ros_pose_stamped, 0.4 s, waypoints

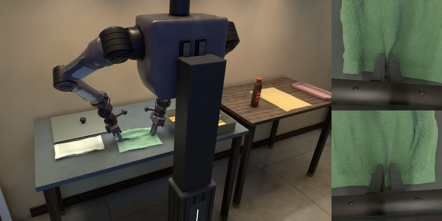R 417 -49 838, 2 34 -94, 100 -5 0, 11. L 429 139 838, -1 -34 -94, -100 5 -1, 5. Base. Camera -764 449 1630, 80 -40 -45, -43 -90 2
right_pose: {position: {x: 0.4166, y: -0.0488, z: 0.8375}, orientation: {x: -0.714, y: -0.678, z: -0.125, w: 0.120}}
right_gripper: {position: 0.0112}
left_pose: {position: {x: 0.4293, y: 0.1388, z: 0.8380}, orientation: {x: 0.679, y: -0.713, z: 0.122, w: 0.125}}
left_gripper: {position: 0.0053}
base: {forward: 0.0000, left: 0.0000, turn_left: 0.000}

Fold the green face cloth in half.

right_pose: {position: {x: 0.4154, y: -0.0504, z: 0.8422}, orientation: {x: -0.714, y: -0.679, z: -0.123, w: 0.119}}
right_gripper: {position: 0.0052}
left_pose: {position: {x: 0.4274, y: 0.1397, z: 0.8432}, orientation: {x: 0.678, y: -0.714, z: 0.121, w: 0.125}}
left_gripper: {position: 0.0044}
